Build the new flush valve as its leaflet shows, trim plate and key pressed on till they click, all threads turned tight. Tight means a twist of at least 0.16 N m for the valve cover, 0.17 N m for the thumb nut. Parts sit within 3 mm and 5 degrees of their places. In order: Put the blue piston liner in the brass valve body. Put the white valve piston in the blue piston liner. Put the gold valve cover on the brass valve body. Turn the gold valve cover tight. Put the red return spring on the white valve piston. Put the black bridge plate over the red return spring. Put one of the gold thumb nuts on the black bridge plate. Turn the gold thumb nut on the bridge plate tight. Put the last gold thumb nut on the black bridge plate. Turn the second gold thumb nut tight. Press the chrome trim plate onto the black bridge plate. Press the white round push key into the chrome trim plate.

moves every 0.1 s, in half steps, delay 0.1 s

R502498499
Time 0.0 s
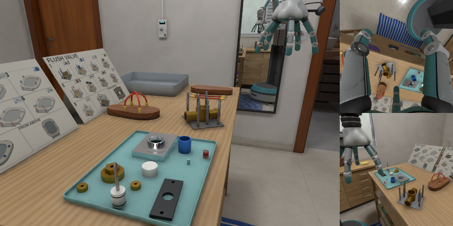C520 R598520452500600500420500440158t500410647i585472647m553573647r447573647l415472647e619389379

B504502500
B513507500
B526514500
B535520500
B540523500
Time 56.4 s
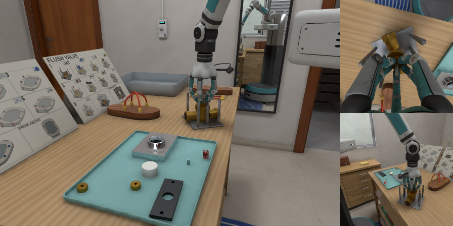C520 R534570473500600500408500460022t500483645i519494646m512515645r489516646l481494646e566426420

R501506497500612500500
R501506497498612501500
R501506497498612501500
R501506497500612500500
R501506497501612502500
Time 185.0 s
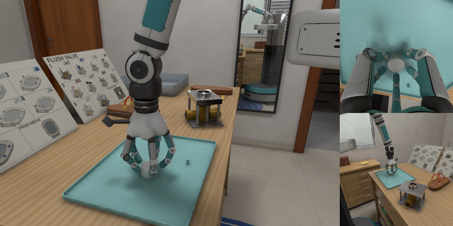C520 R487586381500600500582500557052t500466647i533489646m520528646r480528646l467489646e529430372

Rt500505500i496501500m497496500r503497500l504501500
Rt500505500i496501500m498496500r502497500l504501500
Rt500505500i496501500m498496500r502497500l504501500
Rt500505500i496502500m497496500r502497500l504501500
Rt500501500i496502500m499500500r502497500l504501500
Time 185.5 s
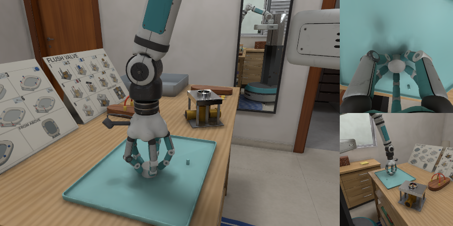C520 R487587380500600500582500557040t500473647i527491646m517523647r483523646l473491646e528431372

Rt500499500i500501500r501499500l504502500
Rt500502500i499500500m499498500l500501500
Rt500507497i492502496m495492496r505494497l506502497
R502496499t500512495i486504494m491487494r508489494l512504494
R502486499m491488493l513504494
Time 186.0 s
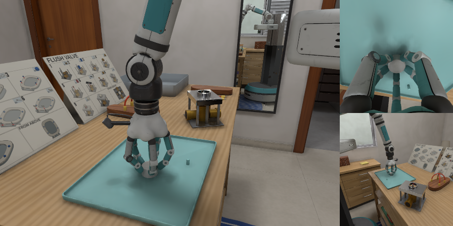C520 R487586380500600500582500557037t500475647i525492646m516522647r484522646l476492646e528431372

R504470505
R514450522t500509496m492489494
R527438545
R539442572l511504495
R551452593
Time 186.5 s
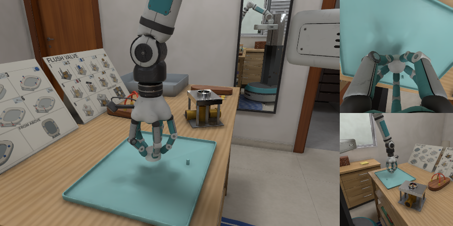C520 R490576387499600500582500557036t500475647i525492646m516522646r484522646l476492646e533423374

R557458606t500510496i487505494m491488494r508489494l512504494
R558462608
R558464608t500511495i486505493m490487493r509487493l514504493
R558464608t500512494i484505492m489485491r510486492l516505492
R558464608t500513493i483506491m489484490r511485491
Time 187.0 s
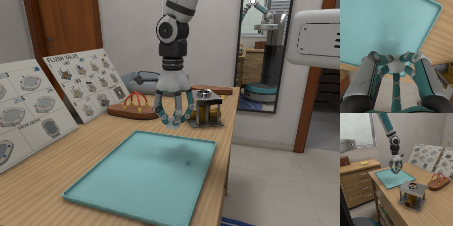C520 R504566415499600500582501557036t500476647i524492646m515522647r484522646l476492646e546414389

R558464608
R558464608t500513494m489484491
R558464608
R558464608
R558464608
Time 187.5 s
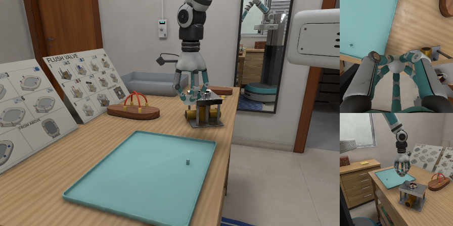C520 R519557444499600500582501557036t500476646i524492646m515522646r484521646l476492646e559410401

R557464606
R556470604
R549484592
R540500574
R524514544
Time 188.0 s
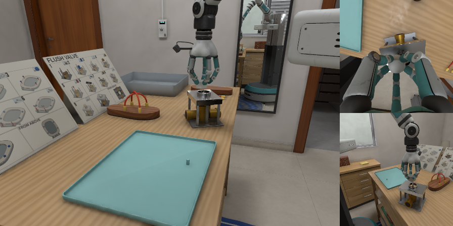C520 R533550471499600500582501557036t500476646i524492646m515522646r484521646l476492646e570412411

R513522518
R504516505
hold
hold
hold
R501498497500502500500
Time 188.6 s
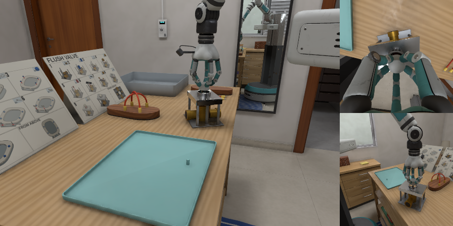C520 R535554475500600500582500557036t500476646i524492646m515522646r484521646l476492646e571416416

hold
R502498499500500500500
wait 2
Ri484506492m488485491l516506492
hold
R503502497
R503508497
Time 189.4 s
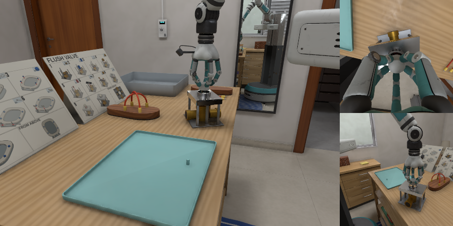C520 R535554475500600500582500557036t500476646i524493646m515522646r484521646l476492646e570416415

R502510499t500509496i489504495m492489494r508489494l510505495
R500510500
R502510499
R504510498
hold
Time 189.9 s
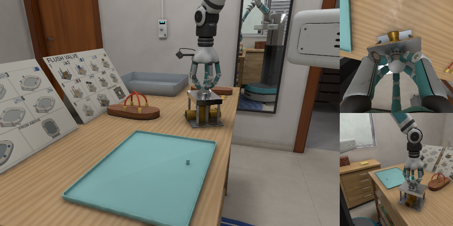C520 R535557475500600500582500557036t500476646i524493646m515522646r484522646l476492646e570418416

R502500499
hold
hold
R502504499
R504508498
R504510498
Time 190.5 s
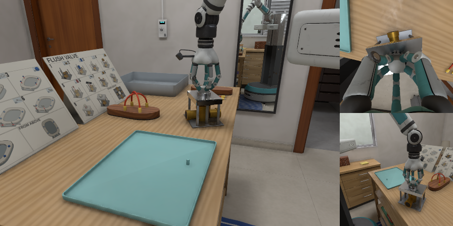C520 R535558475500600500582500557036t500476646i524493646m515522646r484522646l476492646e569418417

R504510498t499507496i491503496m493491495r507491495l509504496
Rt500503499i497501499m498497499r502497499l503501499
R502502499t500499500i501500500m500501500r500501500l499500500
R504492498
R504482500t500499500i501500500m500501500r500501500l499500500
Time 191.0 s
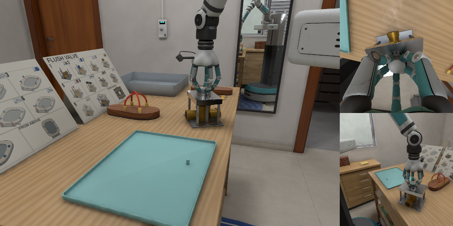C520 R535559475500600500582500557038t500475647i525492646m516523647r484522646l475492646e569419417

R504474500t500499500m501500500r499500500
R504474498t500497500i503499500m502502500r498502500l497499500
R502484499t500495500i504499500m503503500r497503500l496499500
Ri504498500m502502500r498503500
Rt500497500l497499500
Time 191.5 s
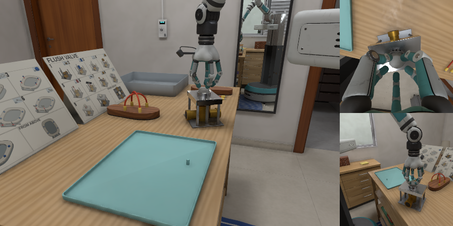C520 R535554475500600500582500557044t500471647i528491646m517525647r482524646l472491646e570416416

hold
Rt500502500i499500500m499498500r501499500l501500500
Rt500506500i495502500m497495500r503496500l505501500
Rt500509500i492503500m495493500r505493500l508502500
Rt500511500i490503500m494491500r507491500l511503500
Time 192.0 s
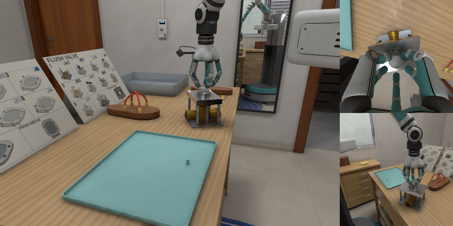C520 R535554475500600500582500557042t500472647i528491646m517523647r482524647l472491646e570416416

Rt500505500i490503500m497495500r507491500l510503500
Rt500505500i495501500m497495500r503496500l504501500
Rt500501500i498501500m498498500l502501500
Rt500505498i496502497m496494497r503496497l504502497
Rt500502500i499501500m498498500r501499500l501500500
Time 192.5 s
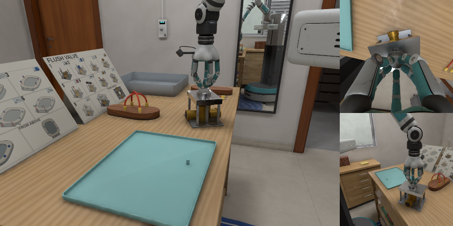C520 R535554475500600500582500557023t500481647i519494647m512516647r488516647l481494647e570416416

R504506498t500503499i496501499m497497498r502497499l503501499
R504516498t500506497i491502496m495493495r505493496l508502496
R503522497t500499501i500500501m500501501r500500501l499500501
R503524497m502502502l499499502
R505530496t500497502i503499502m503503502r497504502l496499502
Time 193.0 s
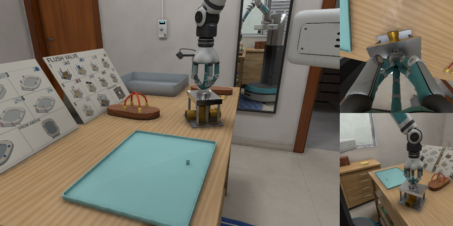C520 R535557475500600500582500557010t500486645i513496644m508510644r492511644l487496644e570418417

R505530496t500502499i496501498m498497498r502497498l504501498
Rt500504498i493502496m496494496r504494496l507502496
Rt500503499i494501498m497495498r503495498l506502498
R505510498t500504499i493502497m496494497r504494497l507502497
R506492499t500504499i493502497m496494497r504494497l507502497
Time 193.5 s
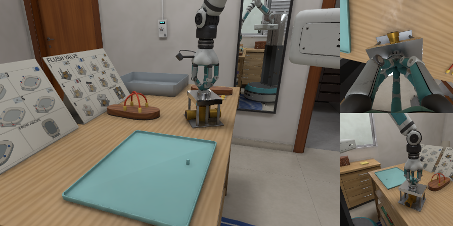C520 R534558475499600501582500557006t500488643i510497643m506509643r494509643l489497643e569419417

R505484502t500500499i498500499m499498499r501499499l502500499
R504478500t500492502i508498502m505507502r495507502l492498502
R503476497t500486502i514496503m509512503r491512503l486496503
R503478497t500488503i514496503m508511503r492511503l487496503
R502486499m506508502
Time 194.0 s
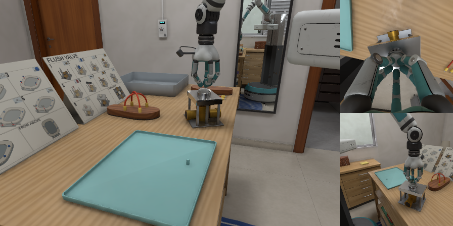C520 R535554475500600500582500557024t500479646i518494645m511516645r488516645l482494645e570416416

hold
Rt500499500
hold
R502498499
hold
R502496499
R504486498
R506470495
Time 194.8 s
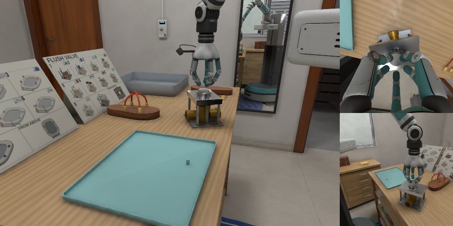C520 R535553475500600500582500557036t500474647i525492647m515521646r485521646l476492647e571415415

R513448481
R522430466t500498500i501500500m501501500r499502500l498499500
R529426452t500495500i505498500m503504500r497505500l495498500
R533434448t500492500i508497500m505507500r495507500l492497500
R527454457t500490500i510497500m506509500r494509500l490497500
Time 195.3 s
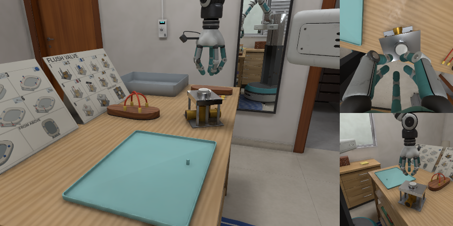C520 R539539469500600500582500557039t500472647i526492647m516522646r484522646l474491647e576404406

R518472472t500489500i511496500m507510500r493510500l489497500
R509488487t500488500i511496500m507510500r493510500l488496500
Rt500488500i512496500m507510500r493510500l488496500
Rt500488500i512496500m507510500r493510500l488496500
Ri509497500m506507500r494508500l491497500
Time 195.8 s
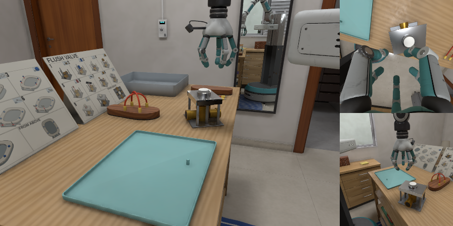C520 R543532462500600500582500557072t500456647i541486647m525535647r475535646l459486647e580398400

Rt500495500m504505500r496505500
hold
hold
hold
hold
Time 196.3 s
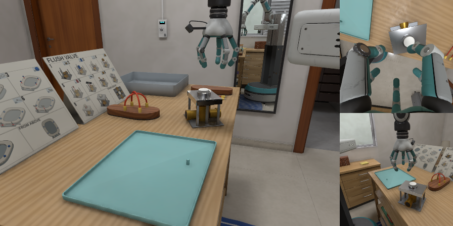C520 R543532462500600500582500557090t500447647i550484647m531543646r469543646l450484647e580398400

hold
hold
hold
hold
hold
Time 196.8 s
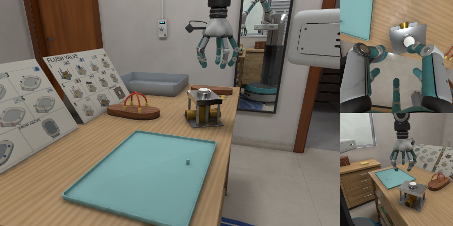C520 R543532462500600500582500557090t500447647i550484647m531543646r469543646l450484647e580398400

done
